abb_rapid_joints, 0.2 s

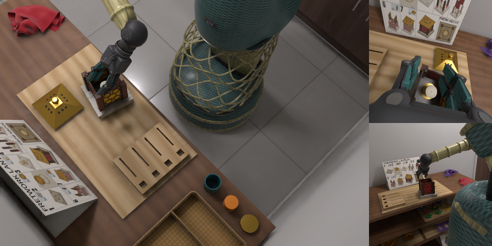R joints 130 34 65 118 76 77 96, 740 -75 191, 66 -14 -74, -21 -98 1, 54. Torso joints 484. Camera 1115 535 1506, -32 -21 -92, -65 76 6
MoveAbsJ [130.4,33.8,65.3,118.4,75.6,76.6,96.3], vmax, fine, tool0;
g_MoveTo 54.0;
Set_torso [484.3];

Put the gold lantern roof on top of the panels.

MoveAbsJ [129.3,39.1,64.4,116.3,74.4,70.1,84.6], vmax, fine, tool0;
